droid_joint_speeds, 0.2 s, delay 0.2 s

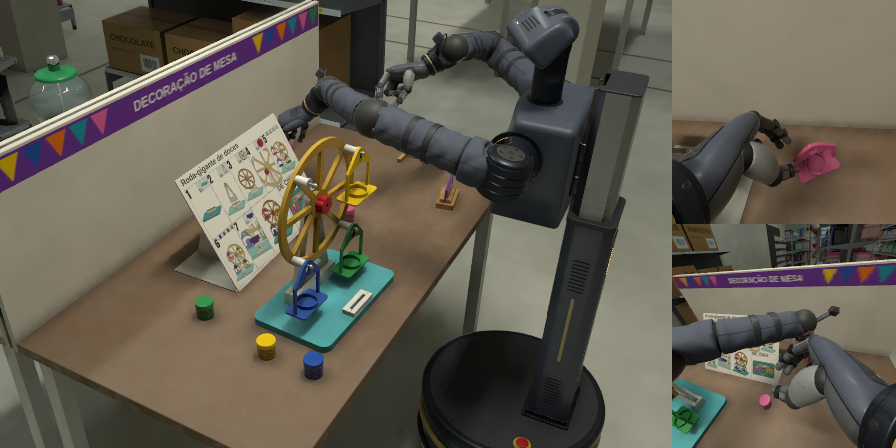R joints 97 46 -70 133 64 -68 109, 445 -9 314, 9 68 -73, 99 -2 10, 20, tips 15 29 124, 24 64 126, 6 64 125, -10 40 66, -21 39 59. L joints 100 -3 -113 47 76 -59 96, 750 -29 133, 15 -27 -95, -87 -50 0, 28, tips 15 -25 125, 23 -68 126, 6 -69 125, -10 -40 66, -22 -39 59. Torso joints 574. Base. Camera -225 1585 1049, 38 -75 -54, -89 -46 0

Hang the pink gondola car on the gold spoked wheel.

[0.02, 0.00, 0.01, 0.00, 0.02, -0.01, 0.00, 0.79, 0.000, 0.000, 0.000, 0.000, 0.000, 0.000, 0.000, 0.000, 0.000, 0.000, 0.000, 0.000, 0.000, 0.000, 0.000, -0.26, -0.10, 0.26, -0.24, -0.32, -0.01, -0.07, 0.88, 0.000, -0.015, 0.000, 0.000, 0.018, 0.000, 0.000, 0.015, 0.000, 0.000, 0.000, 0.000, 0.000, 0.000, 0.000, -0.006, 0.000, 0.000, 0.00]
